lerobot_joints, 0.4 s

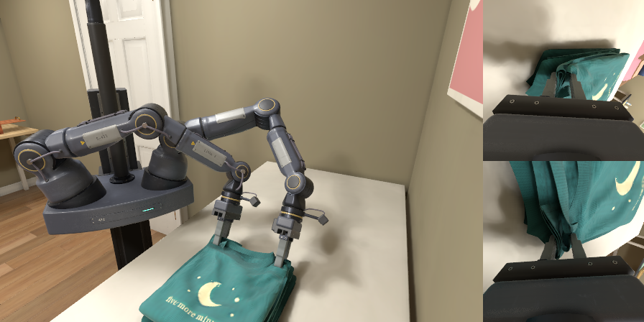R joints -68 93 -6 49 -29 77 45, 354 245 61, 31 -44 -85, 48 -69 53, 28. L joints 65 59 47 87 -30 38 15, 519 359 61, 34 -48 -81, 46 -66 59, 25. Torso joints 584. Base. Camera 1013 -1 580, -84 41 -34, 44 90 -1
{"right_j1.pos": -67.7, "right_j2.pos": 93.3, "right_j3.pos": -6.3, "right_j4.pos": 48.8, "right_j5.pos": -29.0, "right_j6.pos": 77.0, "right_j7.pos": 44.6, "right_grip.pos": 26, "left_j1.pos": 64.9, "left_j2.pos": 58.7, "left_j3.pos": 46.9, "left_j4.pos": 86.8, "left_j5.pos": -29.8, "left_j6.pos": 38.4, "left_j7.pos": 14.5, "left_grip.pos": 23, "t1.pos": 584.2, "forward.pos": 0.0, "left.pos": 0.0, "turn_left.pos": 0.0}

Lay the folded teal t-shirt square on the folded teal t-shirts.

{"right_j1.pos": -68.1, "right_j2.pos": 93.7, "right_j3.pos": -5.8, "right_j4.pos": 47.8, "right_j5.pos": -28.6, "right_j6.pos": 77.3, "right_j7.pos": 44.9, "right_grip.pos": 25, "left_j1.pos": 65.7, "left_j2.pos": 58.4, "left_j3.pos": 47.0, "left_j4.pos": 86.6, "left_j5.pos": -29.9, "left_j6.pos": 39.3, "left_j7.pos": 13.4, "left_grip.pos": 24, "t1.pos": 584.2, "forward.pos": -0.1, "left.pos": 0.2, "turn_left.pos": 0.0}
